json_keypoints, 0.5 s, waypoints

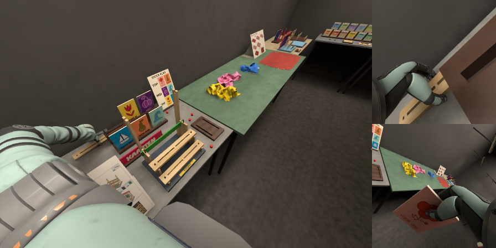R 451 -328 500, 16 5 -99, 95 25 17, 3, tips 14 31 105, 21 46 106, 6 47 106. L 229 768 12, 0 0 -100, -21 -98 0, 44, tips 13 -10 104, 20 -67 106, 5 -67 105. Base. Head 28 44. Camera 87 39 661, 60 34 -73, 47 -88 -2
{"right": {"points": [430.9, -333.5, 618.0, 439.6, -330.8, 497.8, 461.4, -325.0, 501.7], "thumb": [13.6, 30.9, 104.7], "index": [20.7, 46.0, 106.0], "middle": [5.9, 46.8, 105.6]}, "left": {"points": [228.6, 767.7, 132.4, 222.1, 736.2, 12.4, 235.9, 798.9, 12.4], "thumb": [12.6, -10.4, 104.3], "index": [19.8, -67.4, 105.6], "middle": [5.3, -66.9, 105.4]}, "base": [0.0, 0.0, 0.000], "head": [0.489, 0.772]}

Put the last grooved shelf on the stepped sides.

{"right": {"points": [430.3, -333.3, 618.5, 440.4, -330.2, 498.5, 459.4, -325.1, 501.9], "thumb": [13.6, 34.9, 103.7], "index": [20.0, 43.5, 105.2], "middle": [5.7, 44.9, 104.8]}, "left": {"points": [228.7, 767.8, 132.1, 224.0, 744.4, 12.1, 234.2, 790.7, 12.0], "thumb": [13.6, -21.1, 103.3], "index": [19.9, -62.9, 104.9], "middle": [5.3, -61.7, 104.4]}, "head": [0.487, 0.772]}
